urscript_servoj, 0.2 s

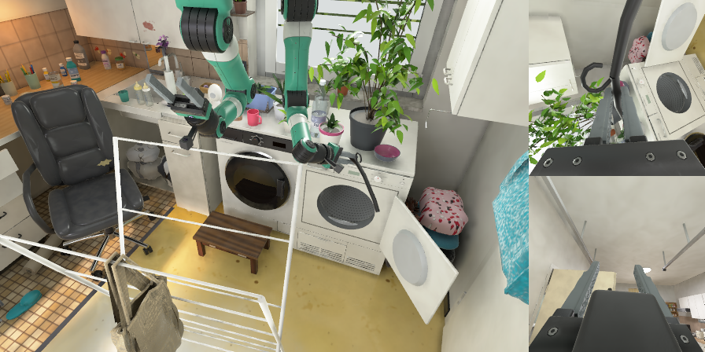R joints 69 -48 144 2 42 -2, 67 -385 1575, 22 -63 74, -94 -34 0, 56. L joints -49 2 79 120 109 21, 266 195 1158, 37 83 -42, -15 -40 -91, 13. Torso joints 636. Base. Camera 591 -754 1809, -48 63 -61, 80 61 0
servoj([1.1986, -0.8357, 2.5091, 0.0298, 0.7381, -0.0398]) # right
rq_move(75) # right
servoj([-0.8599, 0.0350, 1.3830, 2.0989, 1.8952, 0.3659]) # left
rq_move(215) # left
set_torso([0.636])
set_base([0.000, 0.000, 0.0000])

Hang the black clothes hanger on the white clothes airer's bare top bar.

servoj([1.1908, -0.8360, 2.5090, 0.0389, 0.7385, -0.0520]) # right
servoj([-0.8591, 0.0332, 1.3852, 2.0971, 1.8936, 0.3653]) # left
rq_move(255) # left
set_base([-0.062, -0.017, -0.0396])
